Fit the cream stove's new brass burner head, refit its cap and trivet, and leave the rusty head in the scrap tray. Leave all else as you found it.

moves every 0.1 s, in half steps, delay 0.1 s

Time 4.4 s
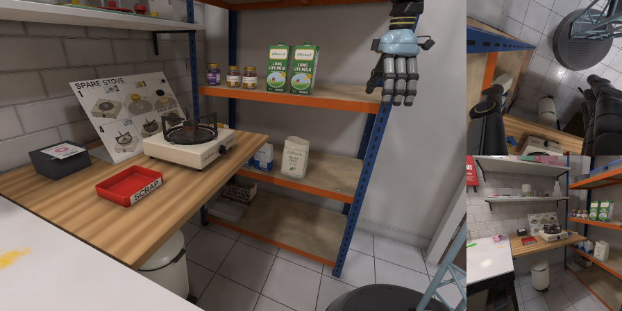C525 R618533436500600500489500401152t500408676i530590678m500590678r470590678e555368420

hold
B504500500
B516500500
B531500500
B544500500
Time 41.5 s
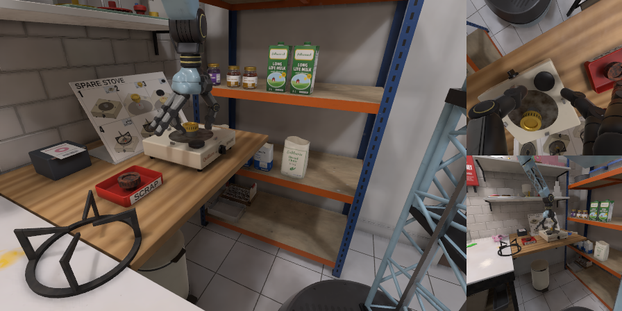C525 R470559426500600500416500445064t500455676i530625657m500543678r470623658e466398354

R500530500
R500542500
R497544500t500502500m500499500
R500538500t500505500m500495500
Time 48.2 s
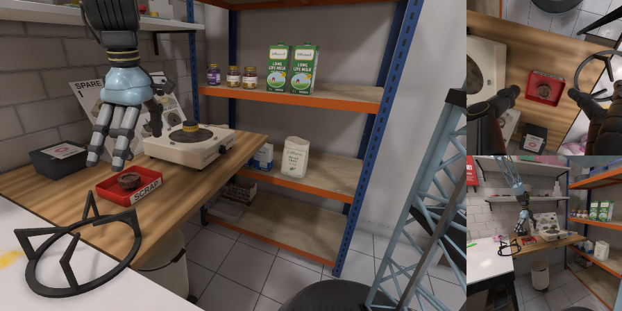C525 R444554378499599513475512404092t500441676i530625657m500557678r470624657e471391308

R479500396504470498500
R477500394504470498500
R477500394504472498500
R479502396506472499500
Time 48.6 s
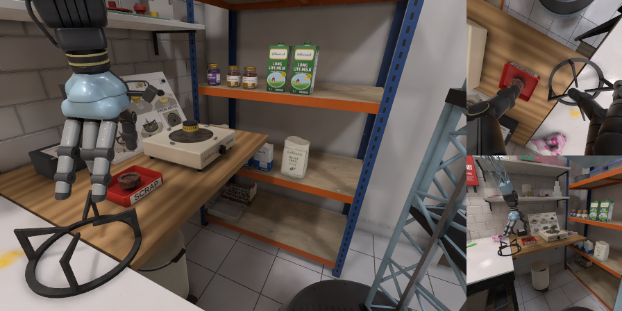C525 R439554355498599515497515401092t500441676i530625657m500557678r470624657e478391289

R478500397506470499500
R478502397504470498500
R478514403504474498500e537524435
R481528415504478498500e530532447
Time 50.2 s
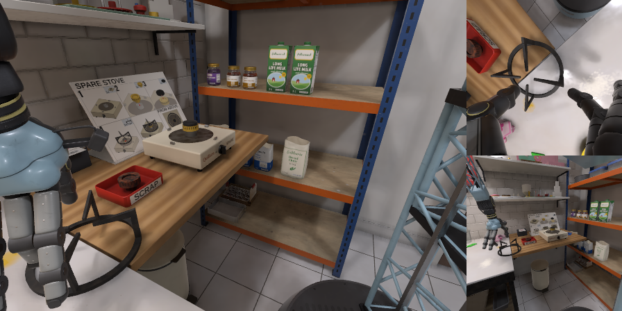C525 R431564320493598520530521407092t500441676i530625657m500557678r470624657e490403264

R501544498
R500546500
R502544501t500502500m500498500
R500538503t500505500m500494500
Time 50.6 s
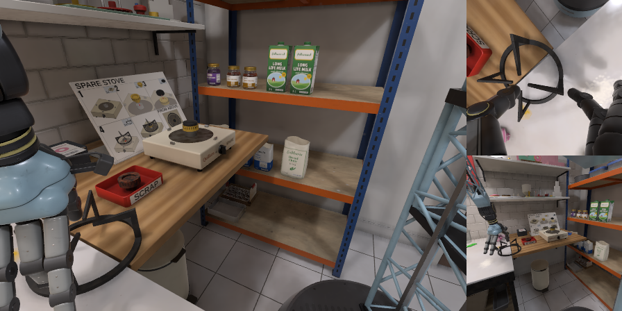C525 R431574320494598520530521407092t500441676i530625657m500557678r470624657e489411265

R500530500t500505500
R500516500t500505500m500494500
Rt500505500m500495500
Rt500499500m500495500
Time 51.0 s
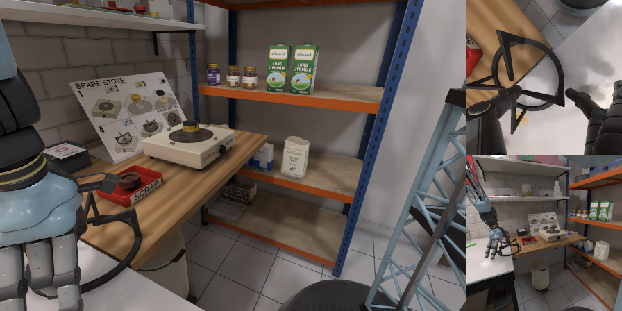C525 R431580320494598520530521407083t500445676i530625657m500551678r470624657e488417266

R501500498t500500501m500499500
Rt500511500i500497503m500484499r500497502
Rt500523497i500494505m500469494r500493506
Rt500531494i500493506m500458489r500492506
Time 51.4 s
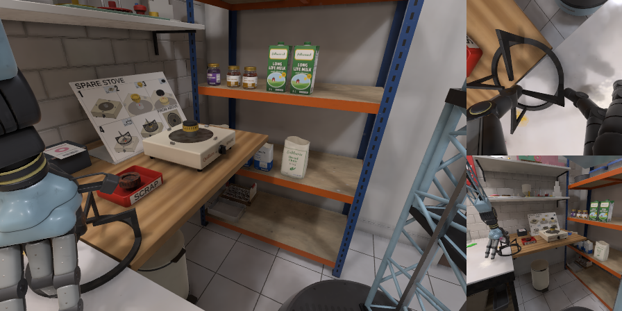C525 R431580320493598520530521407077t500447676i530623658m500548678r470622659e488417266

Ri500492506r500492506
Rt500531494i500492506m500457488r500492506
Ri500492506r500492505
Ri500492505r500492505
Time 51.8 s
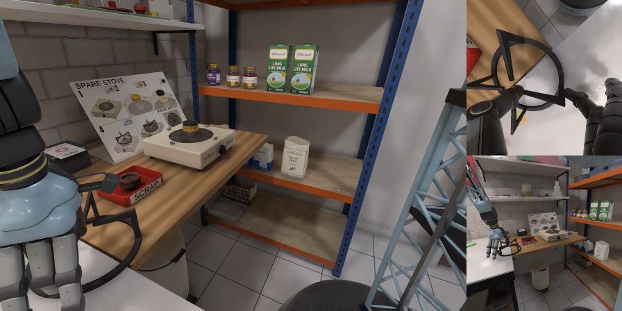C525 R431580320494598519530520407075t500449676i530614665m500547678r470612666e487416267

R500496500i500492505r500492505
R500490500i500492505r500492505
R502474504i500492505r500492505
R502452510i500492504r500492504
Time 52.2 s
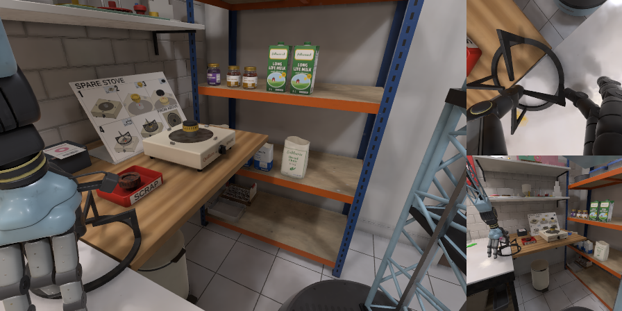C525 R431580319494598519530520407075t500449676i530605671m500548678r470604672e487416267

R503426513e511438493
R504404514i500495502e515426491
R508398525i500497501r500498501e515422497
R513404541e511422509
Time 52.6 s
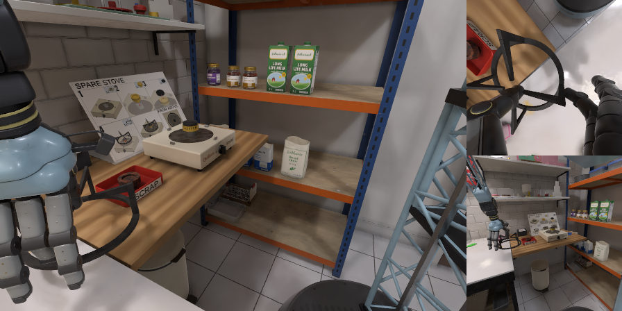C525 R432563322493598518530520407075t500449676i530596675m500548678r470596676e488403267

R518420563e500428528
R522438577e490444541
R527462591e478458559
R527480597e467466579
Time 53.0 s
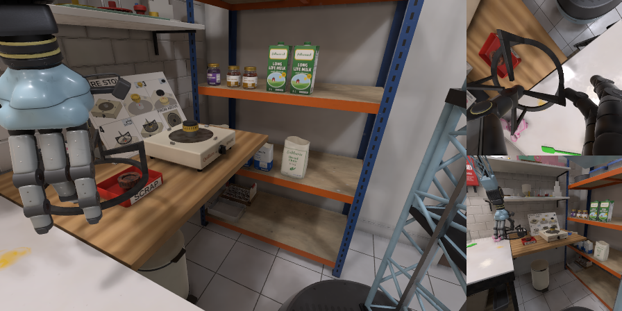C525 R435549334493598519530520407075t500449676i530595676m500548678r470595676e487386275

R528490599
R529492598
R532492598
R530492599
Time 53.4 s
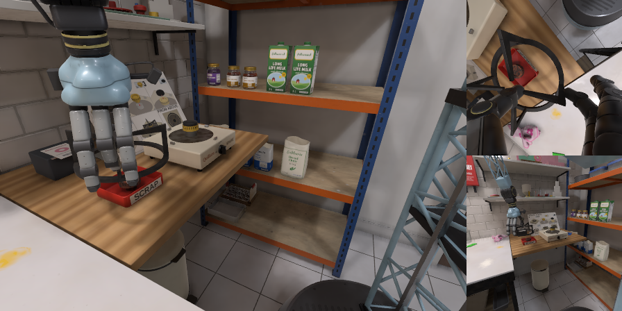C525 R442546358493598519530520407075t500449676i530595676m500548678r470595676e479378295

R529492598e479476612
R529492598e484476618
R527492597e491478619
R530492596e499478620
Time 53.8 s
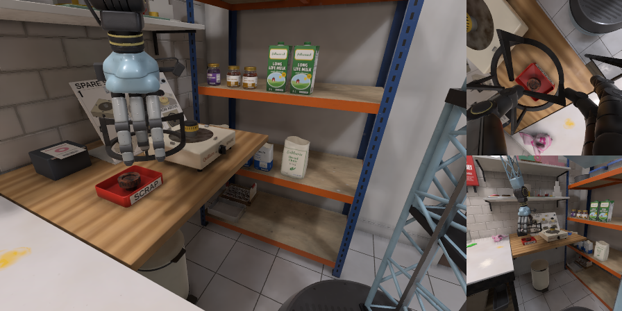C525 R448546380494598519530520407075t500449676i530595676m500548678r470595676e474373321

R529490598e504480622
R529490601e510484621
R529492598e513490608
R526490593e516492592
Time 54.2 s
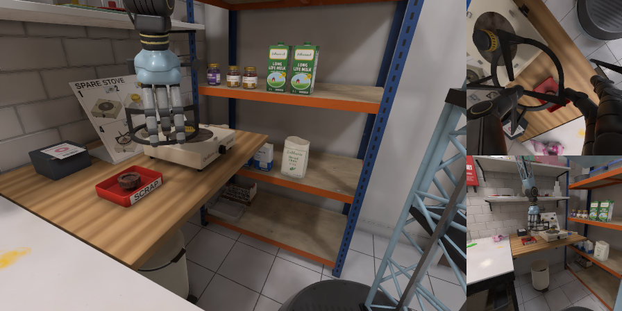C525 R455545401494598519530520407075t500449676i530595676m500548678r470595676e475369347

R526488595e516496585
R526490601e516502579
R525492603e515506571
R523496596e514510565
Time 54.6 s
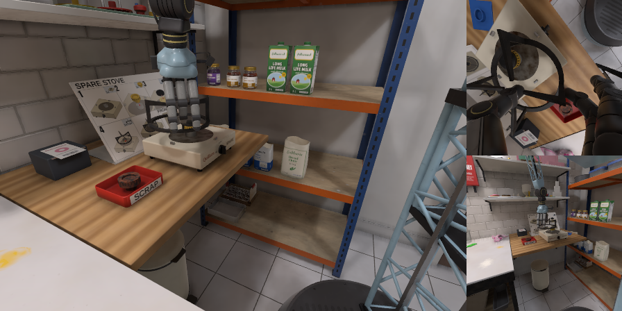C525 R461544423494598519530520407075t500449676i530595676m500548678r470595676e477369365

R520518578504500501500e513524573
R516542559e511538578
R508552535e509540569
R500544513e500538538
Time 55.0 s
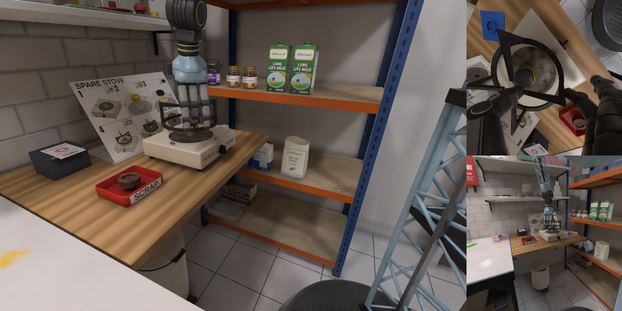C525 R465551439494598520530520407075t500449676i530595676m500548678r470595676e479375379

R494522501e492526504
R494504498e488516483
Re489508478
Re494504485
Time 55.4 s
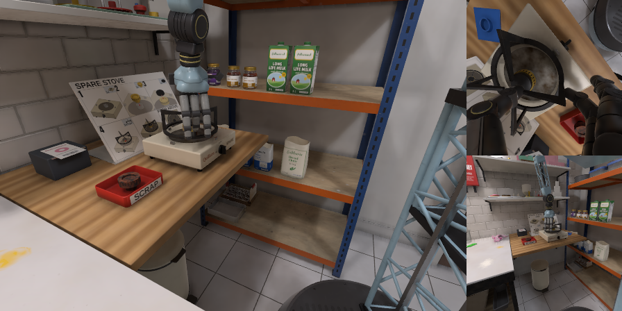C525 R465556439494598520530521407075t500449676i530595676m500548678r470595676e479381384

Re496502492
Re496502492
hold
hold
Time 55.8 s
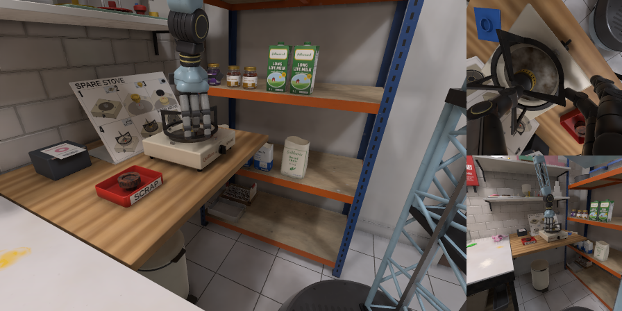C525 R465556439494598520530521407075t500449676i530595676m500548678r470595676e478381383

hold
Re498500493
R496492502e498500493
Re498500493
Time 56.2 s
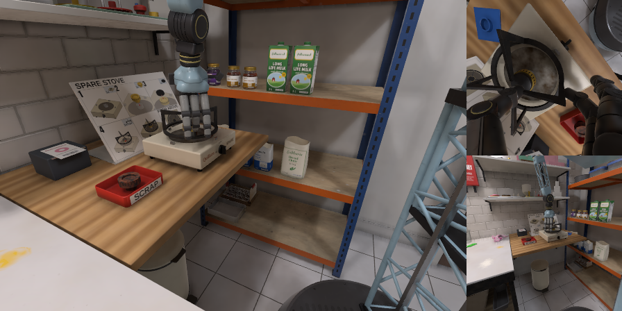C525 R465556439494598520530521407075t500449676i530595676m500548678r470595676e478381383

hold
hold
R497504500
R497512500
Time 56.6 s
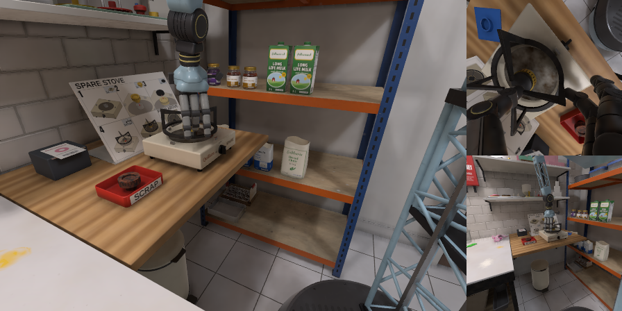C525 R465556439494598520530521407075t500449676i530595676m500548678r470595676e478381382

R497514500
R496510502
R497508503
R499506502
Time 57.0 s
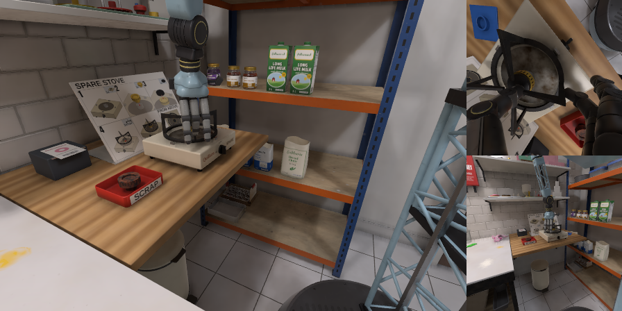C525 R465560439494598520530521407075t500449676i530595676m500548678r470595676e477384383

R497502500
R498500499
R498500499502498501500
hold
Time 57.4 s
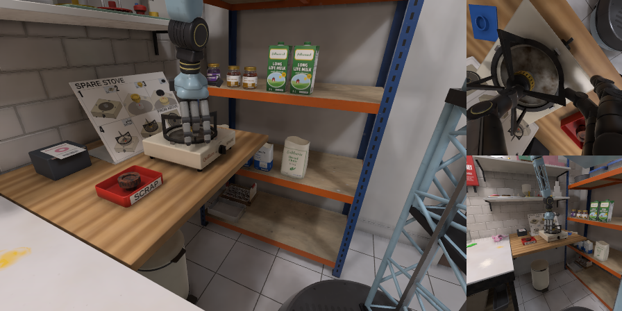C525 R465561439494598520530521407075t500449676i530595676m500548678r470595676e476386382

hold
R500500500
R500504500498500499500t500522496m500466492
R500502500t500508499m500488499
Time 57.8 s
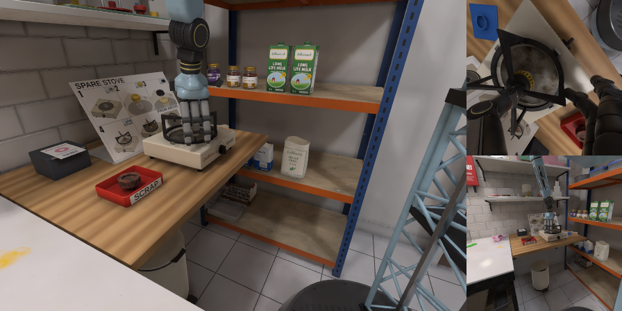C525 R465561439493598521531522407075t500449676i530595676m500548678r470595676e475387380

Rt500499500m500500501
R501502498m500500501
Rm500499500
Rt500499500m500499499
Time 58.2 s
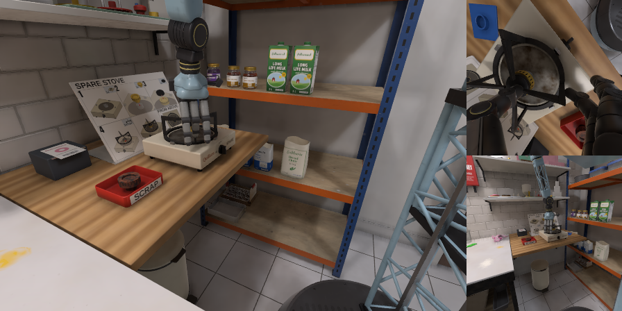C525 R465561439494598520530521407080t500447676i530595676m500551679r470595676e476386382

Rt500498501m500501499
Rt500491501i500510495m500505499r500510495
R503498500t500485501i500517491m500510500r500517491
R502484501t500482499i500517490r500522486
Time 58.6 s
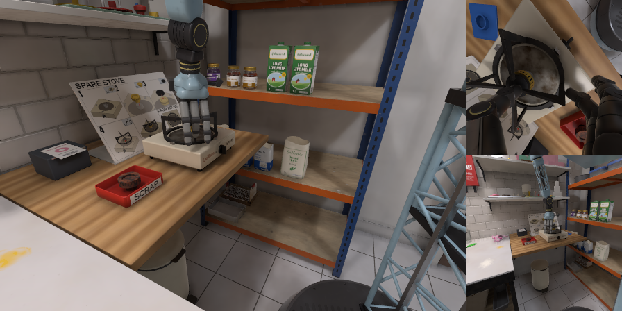C525 R465561439494598520531521407088t500442677i530600673m500554678r470600674e476386382

R502466501t500489499i500516490e503476487
R503442500t500497499i500513491r500512490e499462460
R501424496t500502500i500510492r500508494e504446454
R506414492t500504500r500506495
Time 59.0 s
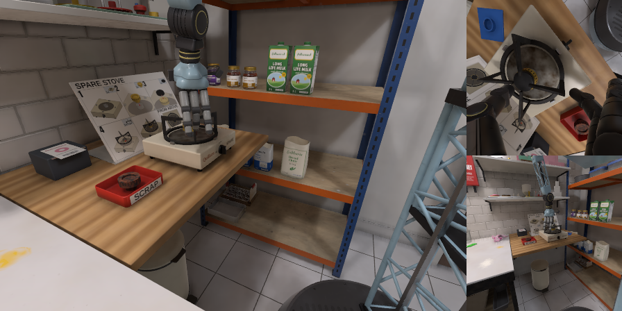C525 R465554439493598520531521407108t500429676i530619662m500561678r470619662e477380378

R513412484
R525422466t500503500i500504496
R536436449t500503500
R539448442t500503500
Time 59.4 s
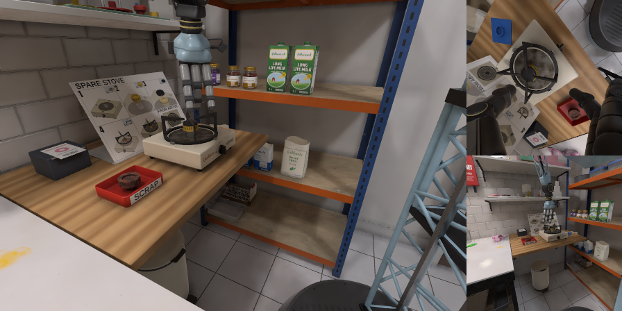C525 R468535435493598520531521407105t500433676i530621660m500561678r470624657e481364370

R538458446t500503500
R530470457
R521482471t500502500
R513492484
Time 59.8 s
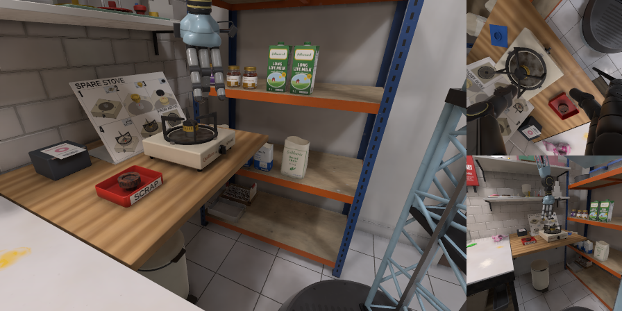C525 R475525424493598520531521407102t500435676i530622660m500561678r470625657e487351365

hold
hold
hold
hold
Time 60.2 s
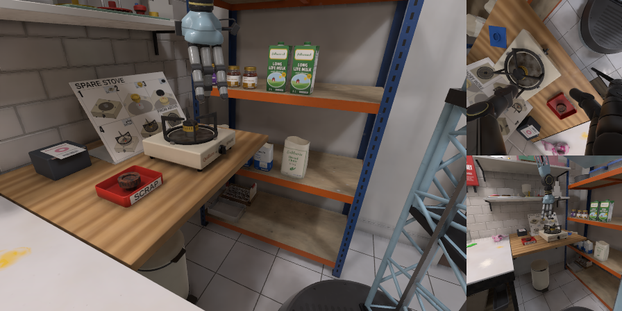C525 R477524422494598520531521407101t500436676i530622660m500561678r470625657e488350364

hold
R501502498
R503504500
hold
R500500500
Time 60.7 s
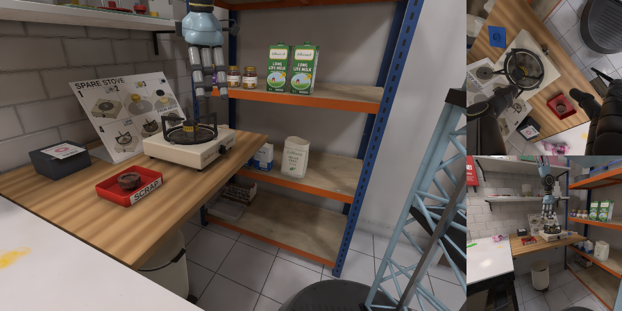C525 R477525422494598520531521407101t500436676i530622660m500561678r470625657e488351364

hold
hold
hold
hold
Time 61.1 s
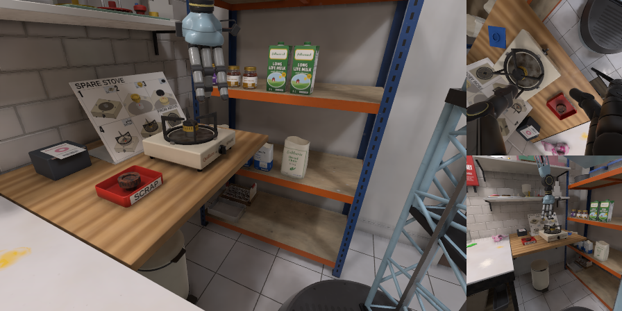C525 R477525422494598520531521407101t500436676i530622660m500561678r470625657e488351364

hold
hold
hold
hold
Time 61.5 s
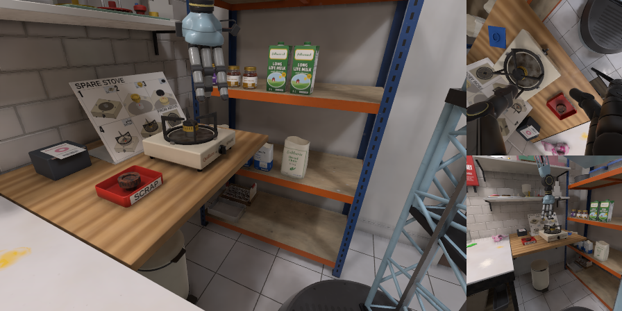C525 R477525422494598520531521407101t500436676i530622660m500561678r470625657e488351364

done
